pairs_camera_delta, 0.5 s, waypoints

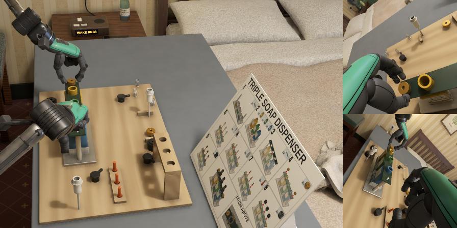R -239 54 1142, 3 63 77, -3 -77 63, 21, tips 16 21 106, 17 72 107, 6 43 75, -10 40 66, -22 39 59. L -304 -110 1491, -3 83 56, -90 22 -38, 28, tips 15 -25 124, 24 -68 125, 7 -68 125, -10 -41 66, -22 -39 59. Base. Camera 902, 4 -82 -56

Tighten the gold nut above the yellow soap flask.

R: position x=+0 y=+0 z=+0 grip=+1 thumb thumb_x=+0 thumb_y=+0 thumb_z=+0 index index_x=+0 index_y=+0 index_z=+0 middle middle_x=+0 middle_y=+0 middle_z=+0 ring ring_x=+0 ring_y=+0 ring_z=+0 little little_x=+0 little_y=+0 little_z=+0 | L: position x=+0 y=+8 z=+5 rotation rx=+0.8 ry=-20.2 rz=-13.4 grip=-1 thumb thumb_x=+0 thumb_y=+0 thumb_z=+0 index index_x=+0 index_y=+0 index_z=+0 middle middle_x=+0 middle_y=+0 middle_z=+0 ring ring_x=+0 ring_y=+0 ring_z=-1 little little_x=+0 little_y=+0 little_z=+0
